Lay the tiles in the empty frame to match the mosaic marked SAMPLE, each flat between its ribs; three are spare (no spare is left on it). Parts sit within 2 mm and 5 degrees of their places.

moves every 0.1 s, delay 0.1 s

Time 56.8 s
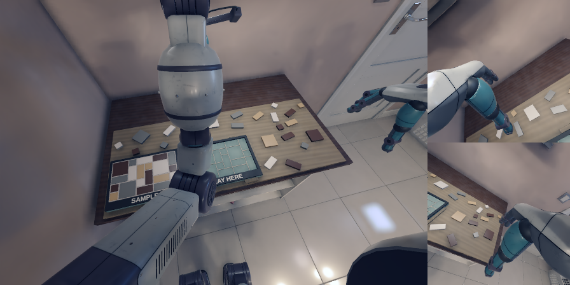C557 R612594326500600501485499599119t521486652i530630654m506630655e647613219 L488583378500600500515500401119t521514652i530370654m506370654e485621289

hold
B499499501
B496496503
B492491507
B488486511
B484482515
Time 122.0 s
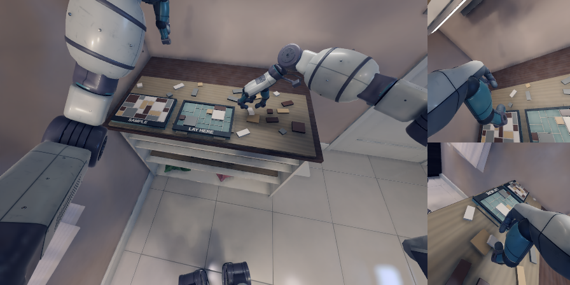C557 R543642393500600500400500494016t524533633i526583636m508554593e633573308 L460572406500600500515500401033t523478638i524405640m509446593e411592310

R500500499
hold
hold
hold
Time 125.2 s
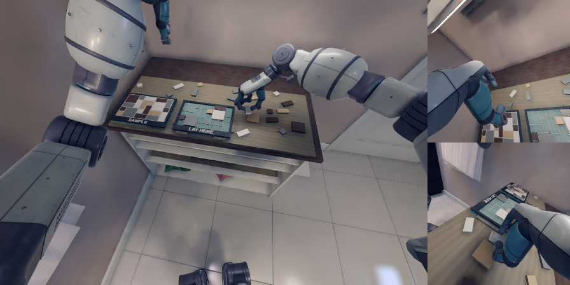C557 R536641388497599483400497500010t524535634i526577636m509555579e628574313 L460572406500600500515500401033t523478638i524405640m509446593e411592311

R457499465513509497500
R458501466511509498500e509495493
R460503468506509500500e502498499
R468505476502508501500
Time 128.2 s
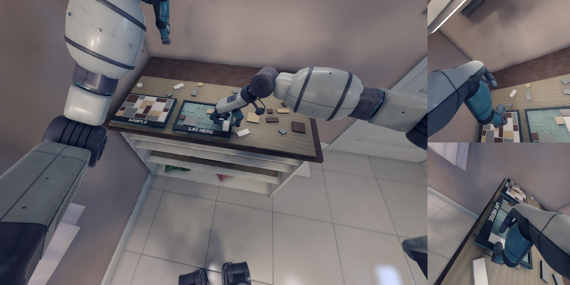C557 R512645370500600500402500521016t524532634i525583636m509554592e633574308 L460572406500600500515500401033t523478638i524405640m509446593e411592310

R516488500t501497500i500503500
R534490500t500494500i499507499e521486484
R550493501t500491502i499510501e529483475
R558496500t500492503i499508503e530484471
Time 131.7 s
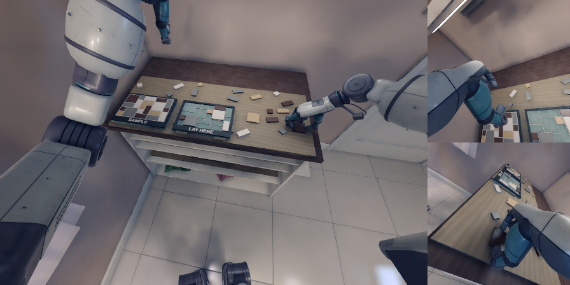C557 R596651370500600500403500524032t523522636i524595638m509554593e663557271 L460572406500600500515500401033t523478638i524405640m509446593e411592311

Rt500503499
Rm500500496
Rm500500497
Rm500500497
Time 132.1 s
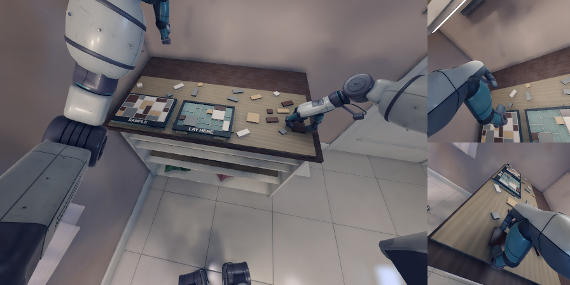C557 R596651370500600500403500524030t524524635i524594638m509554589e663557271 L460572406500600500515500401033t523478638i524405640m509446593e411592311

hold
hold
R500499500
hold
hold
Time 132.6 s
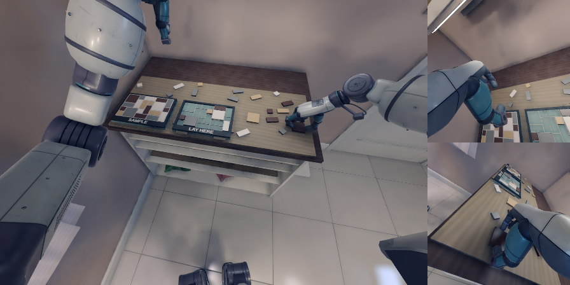C557 R596651370500600500403500524030t524524635i524594638m509554586e663557271 L460572406500600500515500401033t523478638i524405640m509446593e411592311

R500499500
Rt501504499i501496499m500500499
Rm500500498
R500499500t501505499i501495499m500501497
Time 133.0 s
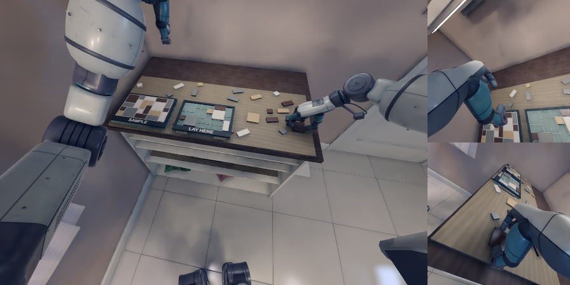C557 R596650370500600500403500524029t524524635i524593638m509554586e663556271 L460572406500600500515500401033t523478638i524405640m509446593e411592311

R500495500m500501497
R500488500t500506499i500494499m500501497
R492481502m500500497
R477475505t500507499
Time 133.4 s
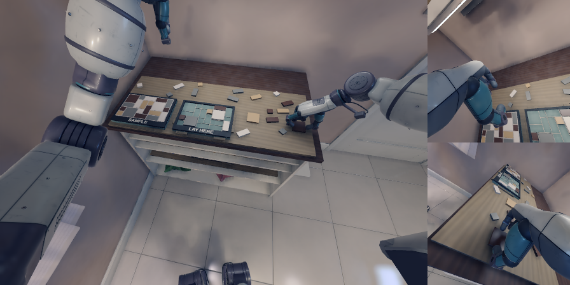C557 R596648370500600500403500524030t524524635i524593638m509555582e663556270 L460572406500600500515500401033t523478638i524405640m509446593e411592310

R460477509i501493498m500500498e492502518
R448486513e487507526
R442496514
R441500514500499500500
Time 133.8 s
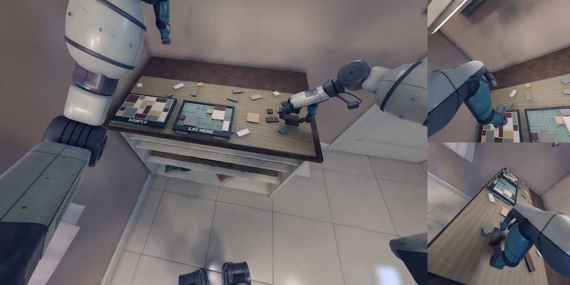C557 R583640373500600500403500524030t524524635i524593638m509555579e661556276 L460572406500600500515500401033t523478638i524405640m509446593e411592311

R441500513
R441499513500499500500
R440500513e474513535
R441500514e472511535
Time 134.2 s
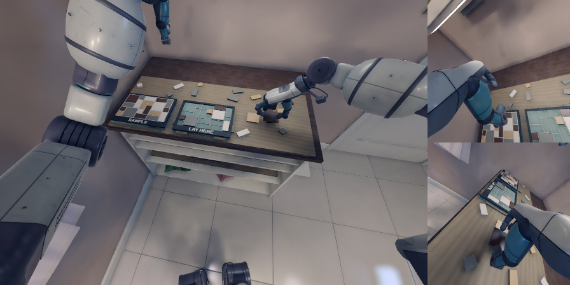C557 R559640379500600499403500523030t524524635i524593638m509555579e652564289 L460572406500600500515500401033t523478638i524405640m509446593e411592311

R441500514501499500500e470511534
R441499513e467512534
R441500513e465512533
R441500513500499501500e464511532
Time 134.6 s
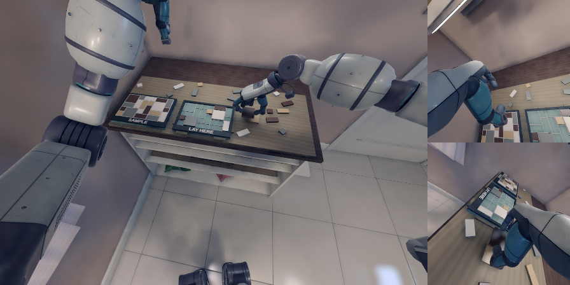C557 R535640384501600500402501522030t524524635i524593638m509555579e640568303 L460572406500600500515500401033t523478638i524405640m509446593e411592311

R441500513e461510532
R441500514501499500500e459509531
R441500513e457508529
R441499513e455507528
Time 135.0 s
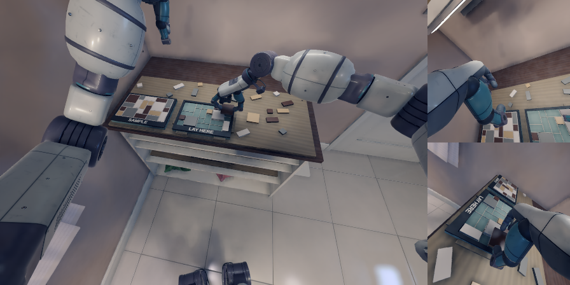C557 R512640390500600499402500521030t524524635i524593638m509555579e624572317 L460572406500600500515500401033t523478638i524405640m509446593e411592310

R441500513e454506526
R441500513501499501500e452506525
R443500513e451505523
R445501513501499500500e452504520
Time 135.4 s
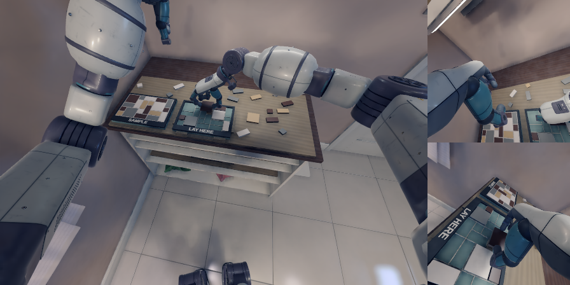C557 R488640395500600499402500520030t524524635i524593638m509555579e605575328 L460572406500600500515500401033t523478638i524405640m509446593e411592311

R455504510e459504515
R470507506e472504508
R486506504
hold
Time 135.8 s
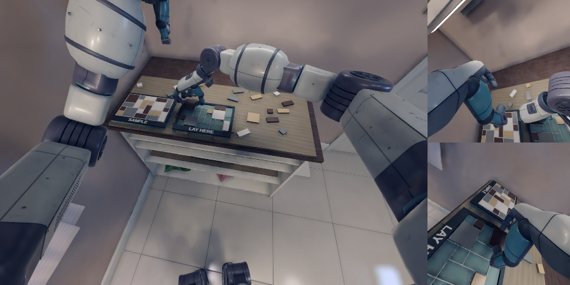C557 R470641399501600499402501519030t524524635i524593638m509555579e589576334 L460572406500600499515500401033t523478638i524405640m509446593e412592310

R500501500
hold
hold
hold
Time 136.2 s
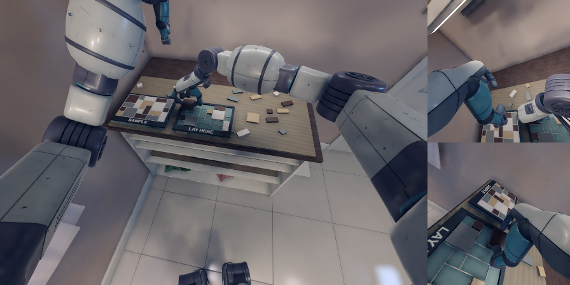C557 R468642400500600500402500519030t524524635i524593638m509555579e587577335 L460572406500600500515500401033t523478638i524405640m509446593e411592311

R501502500
R502504500500501500500
R502509500
R501511500t501505499i501495499
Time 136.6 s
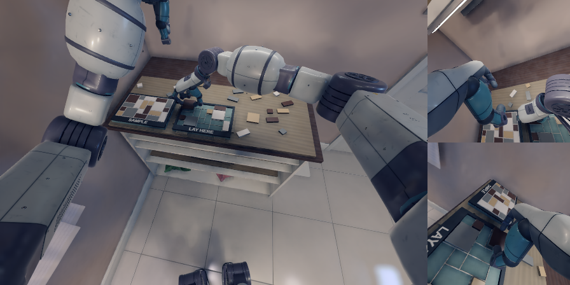C557 R469643400500600500402500519030t524524635i524593638m509555579e587578334 L460572406500600500515500401033t523478638i524405640m509446593e411592311

Rt500502500i500498500
Rt500500501i500500501
Rt499499502i499501502
hold
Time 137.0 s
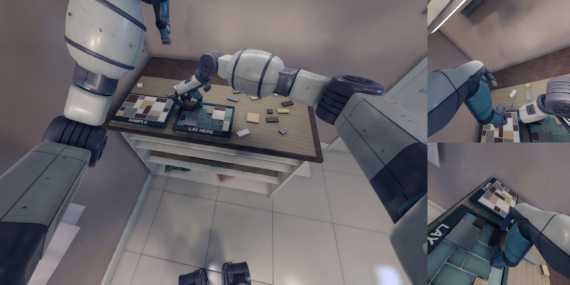C557 R469646400500600500402500520030t524524636i524593639m509555579e587579334 L460572406500600500515500401033t523478638i524405640m509446593e411592310

Rt500499501i500501501
R500499500
R500496500
R500493500
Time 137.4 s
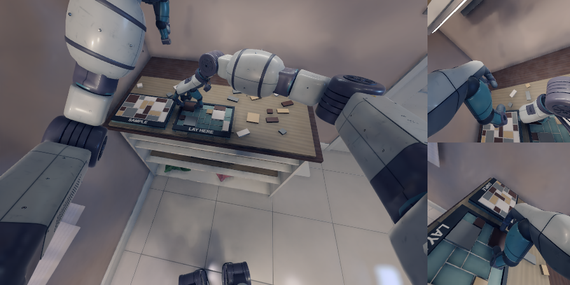C557 R469646400500600500402500520031t524523637i524593640m509555579e587579334 L460572406500600500515500401033t523478638i524405640m509446593e411592311

R500493500t500499501i500501500m500499506
Rm500500507
Rm500500507
Rt500499500i500501500m500500507
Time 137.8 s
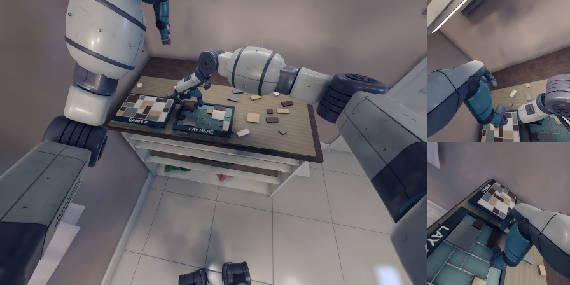C557 R469644400500600500402500520032t524522638i524594640m509555585e588578334 L460572406500600500515500401033t523478638i524405640m509446593e411592311

Rm500499506
R500498502t500503495i501498495m500499506
R500493504t500507495i501494495m500500503
R501490515t500510496i501491496
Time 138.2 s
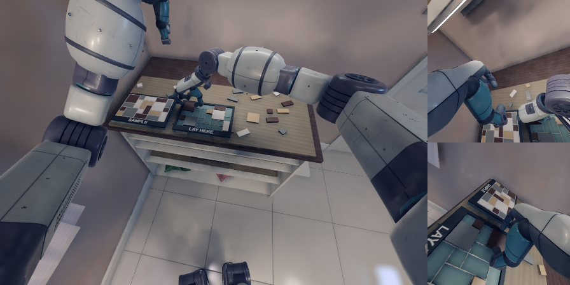C557 R469643400500600500402500520030t524523636i524593637m509554592e588578334 L460572406500600500515500401033t523478638i524405640m509446593e411592311

R503492530t500501501i500501500e486493507
R505496544500501500500t500500499i500499499m500500498e477494509
R507498551t500496499i500498500m499500500e470495509
R506502551500501500500t500501499i501495500m500500501e465498507
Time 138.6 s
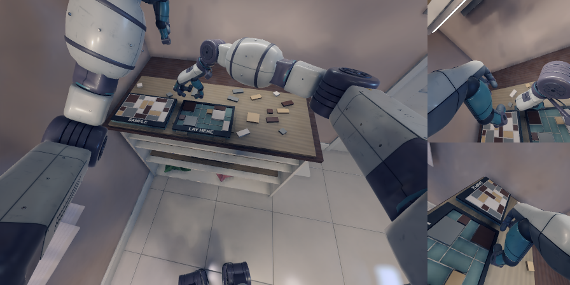C557 R471640413500600500402500520024t524528634i525590635m509554592e582575337 L460572406500600500515500401033t523478638i524405640m509446593e411592311

R506508548t500504500i501495500m500500501e461499507
R504513536501501500500e466501505
R503514521t500504500i500498500
R501511509t500499500
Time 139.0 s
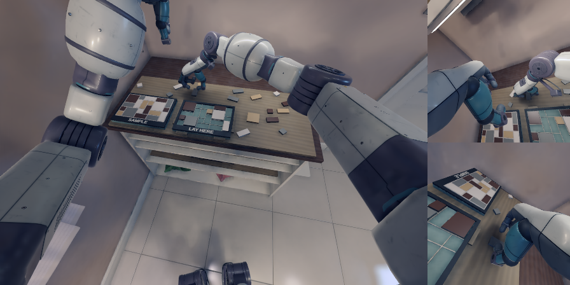C557 R473644430500600499402500521018t524531633i526584635m509554593e568575339 L460572406500600500515500401033t523478638i524405640m509446593e411592310

R501507502t500500499i500497499m500500499
Rt500499500i499500500m499500500
Ri500499500m500500501
Rt500502500i500498500m500500499
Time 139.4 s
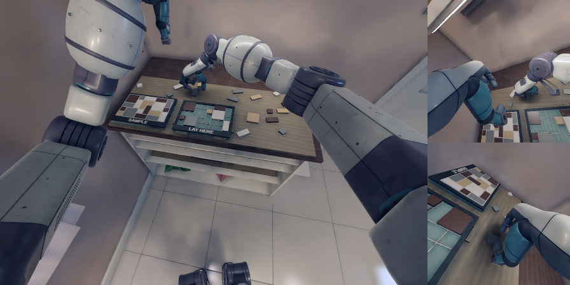C557 R473646431500600500402500521017t524531633i526583635m508554593e565576339 L460572406500600500515500401033t523478638i524405640m509446593e411592311

Ri500501500m501500500
hold
Rm500500501
hold
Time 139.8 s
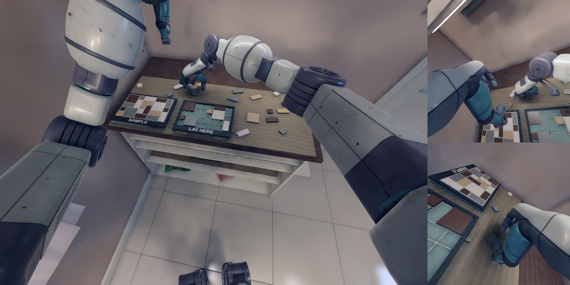C557 R473646431500600500402500521016t524533633i526584635m509554593e565576339 L460572406500600500515500401033t523478638i524405640m509446593e411592311

R500501500
R500506500
R501511500
R501512500
R500508500t500501500i500498500
